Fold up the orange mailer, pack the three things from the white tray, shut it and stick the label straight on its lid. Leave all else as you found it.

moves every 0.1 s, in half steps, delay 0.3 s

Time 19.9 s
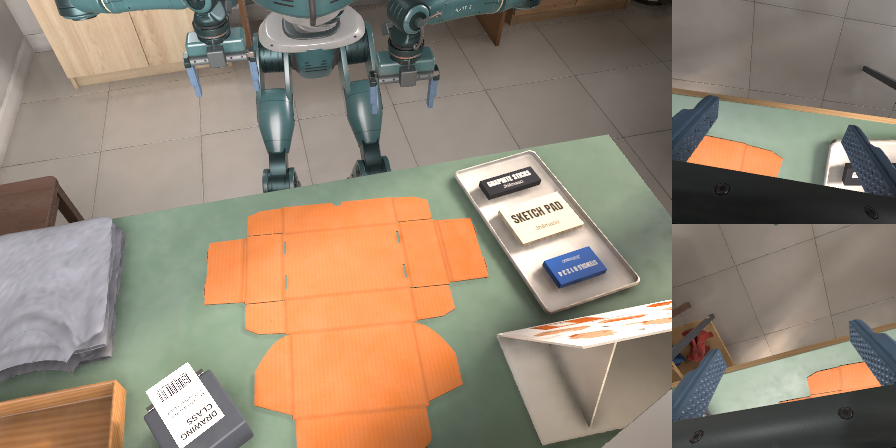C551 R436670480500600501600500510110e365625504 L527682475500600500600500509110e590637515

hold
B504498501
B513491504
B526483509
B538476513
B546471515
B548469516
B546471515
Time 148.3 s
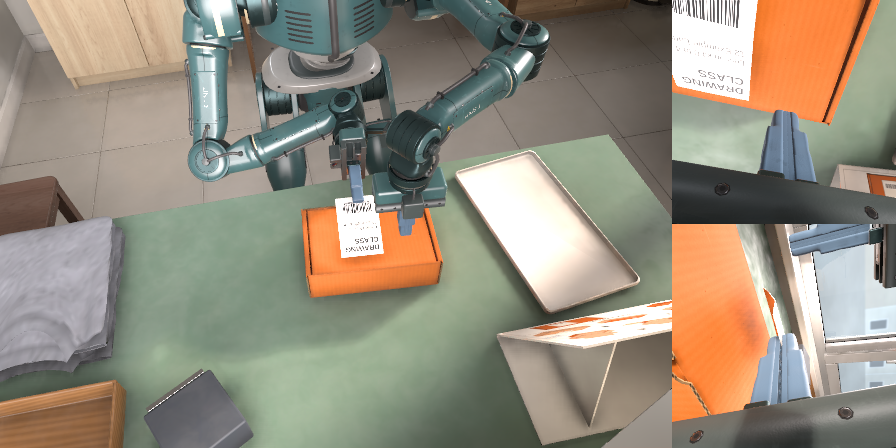C551 R502684410508521403502402479000e426690449 L519681391500600500600500508000e571630446

R498524506 L456524502
R500524507 L460526502
R500524507 L468530503
R499522504 L476534505
L489538501
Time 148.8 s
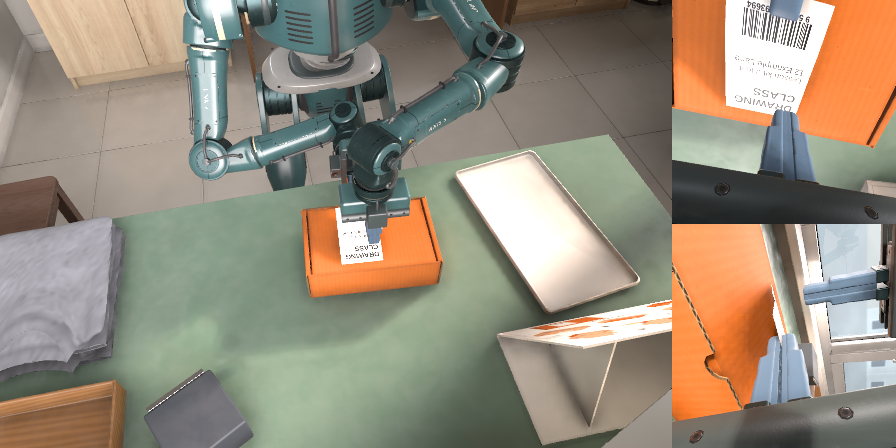C551 R502691411508521403501402479000e424695456 L505687391500600500600500508000e560634443

L496538499
R500500500 L500532500
L500522500
L500514500
L500516500
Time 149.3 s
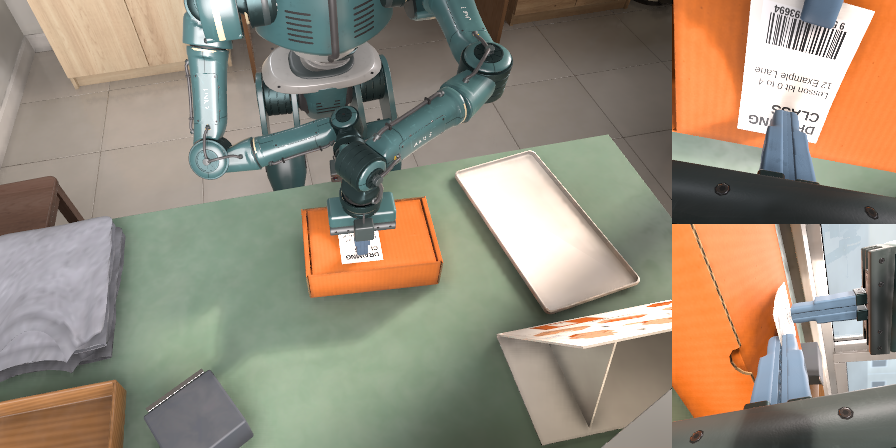C551 R502694412508521403501402479000e424695457 L502696392500600500600500508000e557639443

hold
hold
R500502500499500502510
hold
hold
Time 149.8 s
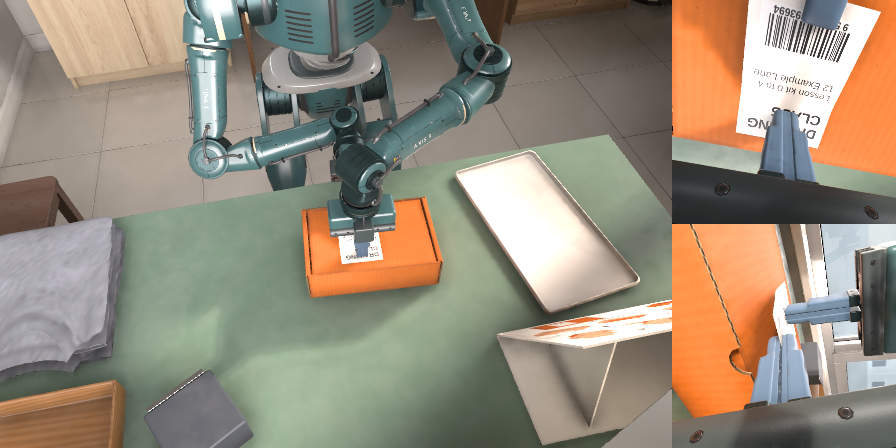C551 R502694412508521403501402479000e424695457 L502696392500600499600500508000e557639443

hold
R499498514
R497494540e504518528
R495492556e504530551 L501504506
R495490556e505530559 L499488514
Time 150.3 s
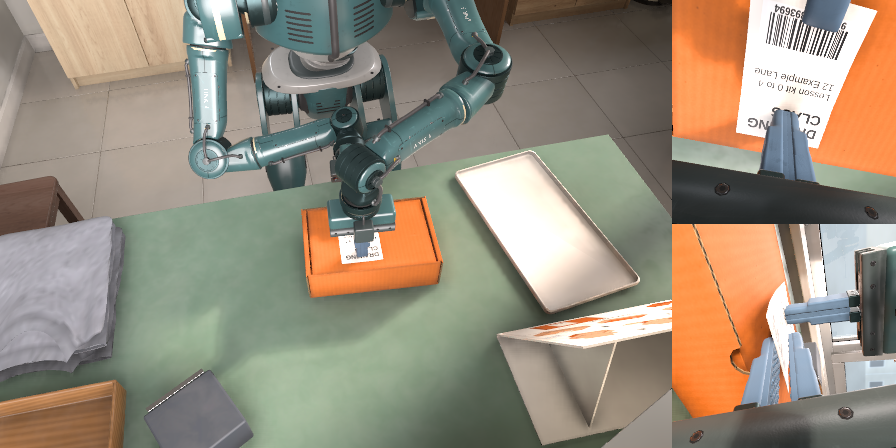C551 R502694412508520402502402480010e424695457 L502696392500600499600500508000e557639443

R497490540e504522544 L498484532
R498492519e501510521 L494494551
L495514549
L498520526
R500502500 L501516506
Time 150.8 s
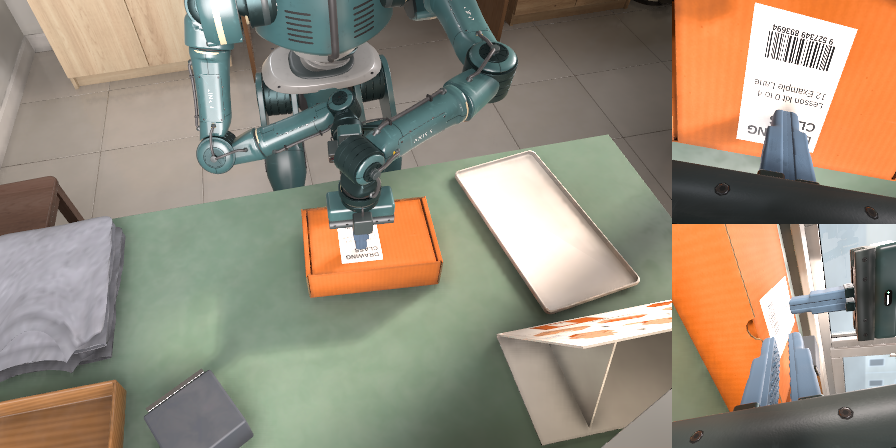C551 R501692424508520402502402480010e425701468 L501695398500600499600500508000e561638444

L499512502
L500504507
L499486517
L496482535e518484503
L495494549e519494505
